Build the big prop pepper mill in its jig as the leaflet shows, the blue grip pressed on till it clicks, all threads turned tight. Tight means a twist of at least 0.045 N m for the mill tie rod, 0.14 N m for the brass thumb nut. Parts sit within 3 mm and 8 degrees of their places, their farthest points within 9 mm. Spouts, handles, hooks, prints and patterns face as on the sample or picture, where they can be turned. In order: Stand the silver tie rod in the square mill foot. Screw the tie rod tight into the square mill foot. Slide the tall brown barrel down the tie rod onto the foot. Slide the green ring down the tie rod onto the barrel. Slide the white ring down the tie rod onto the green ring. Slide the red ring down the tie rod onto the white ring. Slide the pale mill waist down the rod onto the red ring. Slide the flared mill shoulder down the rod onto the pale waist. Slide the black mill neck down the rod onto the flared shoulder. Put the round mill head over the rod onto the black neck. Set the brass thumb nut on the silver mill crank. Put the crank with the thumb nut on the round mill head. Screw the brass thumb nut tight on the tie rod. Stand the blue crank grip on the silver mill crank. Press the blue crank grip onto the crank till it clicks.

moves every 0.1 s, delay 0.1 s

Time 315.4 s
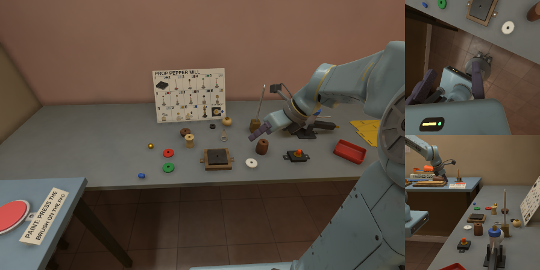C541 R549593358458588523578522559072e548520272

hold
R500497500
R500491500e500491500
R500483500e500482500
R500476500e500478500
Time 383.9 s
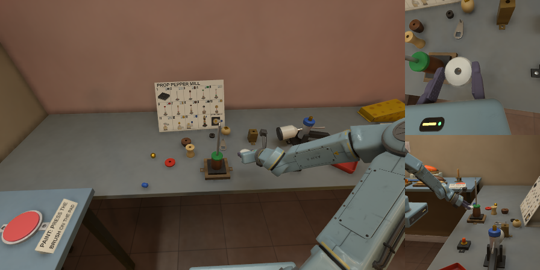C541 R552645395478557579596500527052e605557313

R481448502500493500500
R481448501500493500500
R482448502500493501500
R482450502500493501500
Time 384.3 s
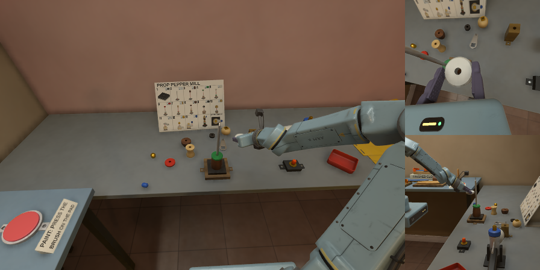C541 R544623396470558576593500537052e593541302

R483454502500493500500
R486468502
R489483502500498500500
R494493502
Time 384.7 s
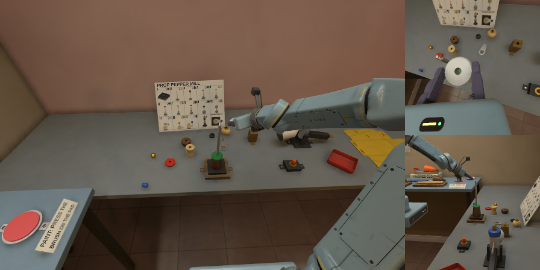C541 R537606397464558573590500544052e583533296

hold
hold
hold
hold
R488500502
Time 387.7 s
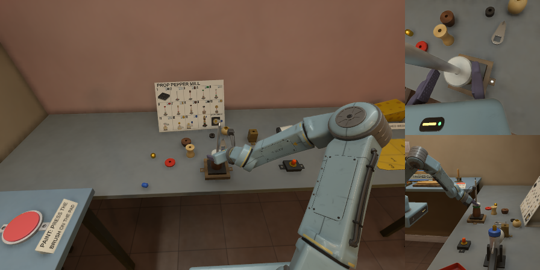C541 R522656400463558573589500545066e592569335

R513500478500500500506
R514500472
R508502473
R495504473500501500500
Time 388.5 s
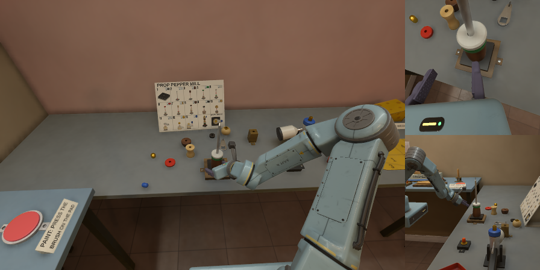C541 R517659383465558574590500543072e588571339

R450511513500503500500
R450511520500503500500
R450511523500503500500
R451512524500503500500
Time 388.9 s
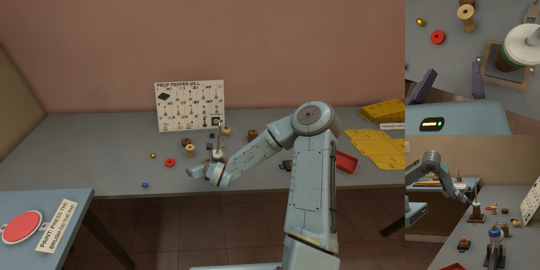C541 R495664389469558575592500538072e567578351

R453513524501503500500
R454515525501503501500
R457516523501503501500
R469514517
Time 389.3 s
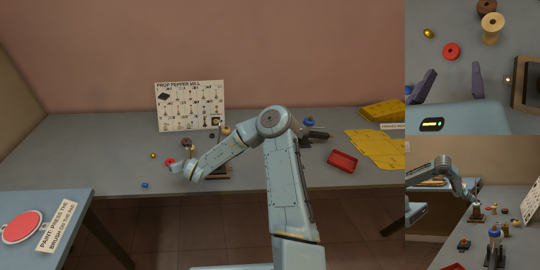C541 R475670399473558577594500534072e548588357

R483510511
R494505506
R498502502500500500500
hold
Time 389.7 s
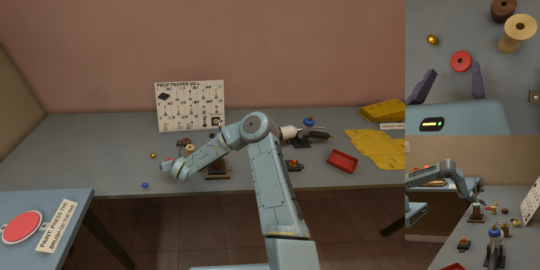C541 R468674403473558577595500533072e543591358

hold
hold
hold
R499505505
R497512510
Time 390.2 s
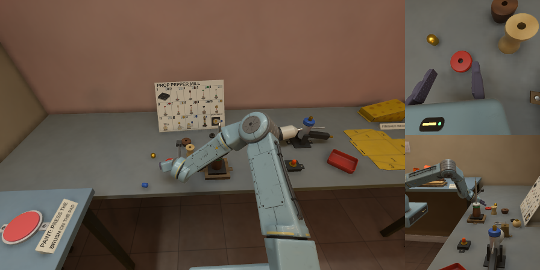C541 R468674403473557577595500533072e543592359

R496516512
R495516512
R495514510
R494511507500500500460
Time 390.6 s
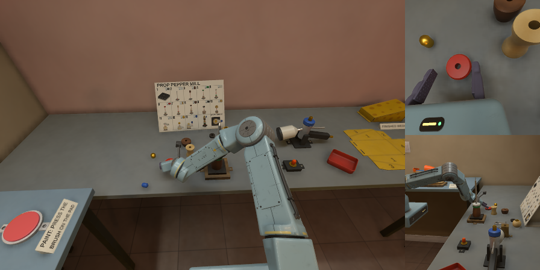C541 R466681408474558577595500532072e540599360

R496505503500500500460
R498501500500500500460
R499500499500500500460
R499500500500500500490
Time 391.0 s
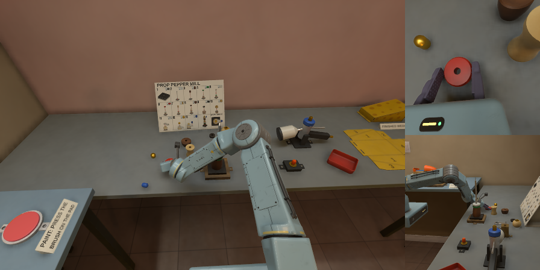C541 R465683409474558577595500532053e539600361

R500500500500500500490
R500500500500500500490
hold
hold
hold
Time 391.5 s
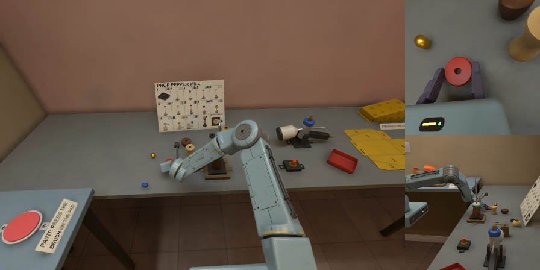C541 R464683409474558577595500532052e539600361

R502486499
R505470498
R512457496
R518453494500499500500
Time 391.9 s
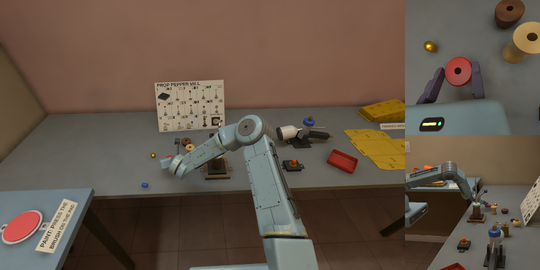C541 R467672408474558577595500533052e542590358

R523451492
R525452491e526456479
R526454491
R526455491500499500500
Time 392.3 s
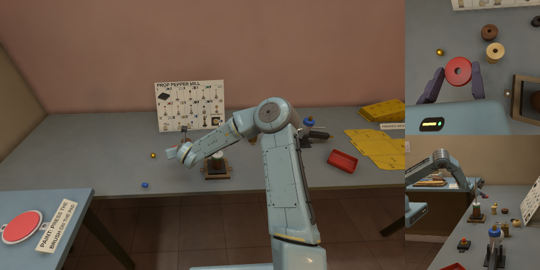C541 R477651405473557577594500534052e553570349

R527454490
R529454490
R528455490499500500500
R529455491499499500500e520461457
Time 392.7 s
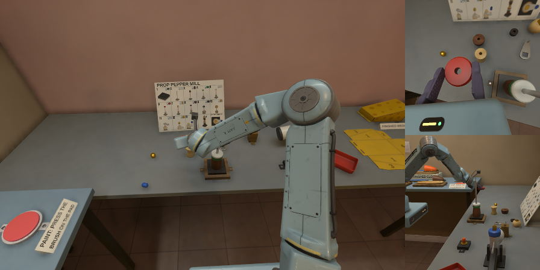C541 R489631400472557577594500535052e562551333

R530455491e518464455
R531457492
R530459492
R531462493500500500500
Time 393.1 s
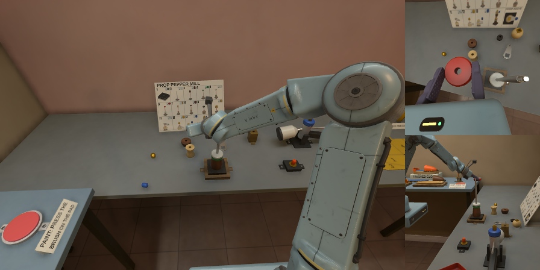C541 R503612397471558576593500536052e567536313

R525473497500499500500
R517486500
R509495502
hold
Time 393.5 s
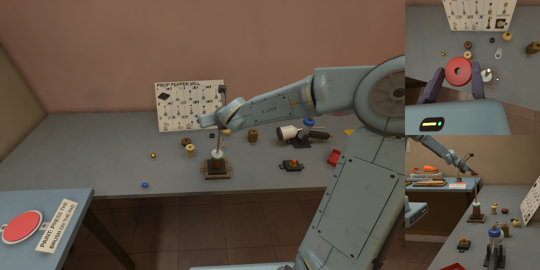C541 R511604396470558576593500537052e567531302

hold
hold
hold
hold
R511500504
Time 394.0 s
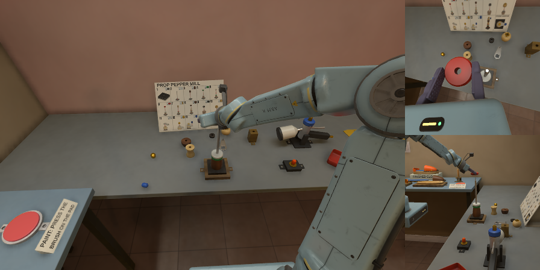C541 R511604396470557576593500537052e568531302

R522501507
R527502509
R525503508
R517507506
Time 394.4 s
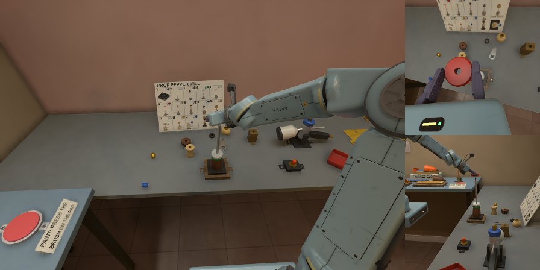C541 R521605399470557576593500537052e573532302

R509510503
R502511501
R499510500
R499513500
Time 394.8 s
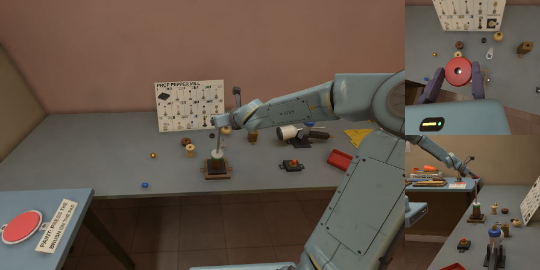C541 R523609400470557576593500537052e578536305

R500517500
R500525500
R500533500
R500540500
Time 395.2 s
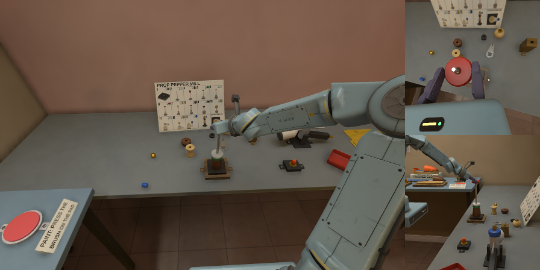C541 R523620400470557576593500537052e586544314

R500545500
R499546499
R499545499e518543530
R500543499e515542526
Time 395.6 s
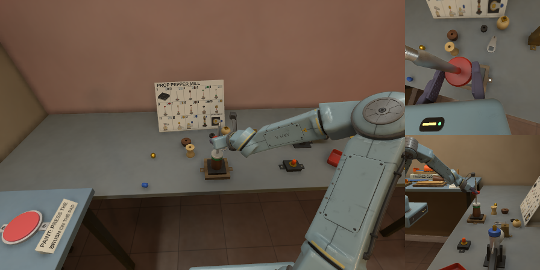C541 R523639400470557577593500536052e594562327

R499538500e510538522
R499528500e507528515
R499517500499499500514e505517508
R500507499
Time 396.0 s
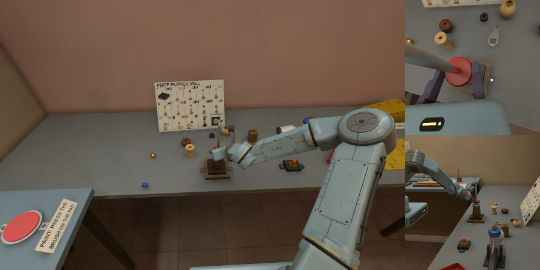C541 R523652400470557576593500537053e598574334

R499502500
R499500499500500500500
hold
hold
